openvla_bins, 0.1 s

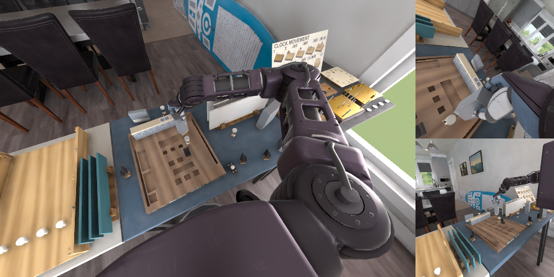R -115 -86 558, 1 52 85, -76 -56 34, 27, tips 13 20 104, 20 59 105, 6 59 105, -8 34 48, -18 34 44. Base. Head -25 58. Camera 627, 0 -53 -85

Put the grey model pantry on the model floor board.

120 145 118 128 117 110 37 128 128 128 128 128 128 128 128 128 128 128 128 128 129 127 128 128 128 128 128
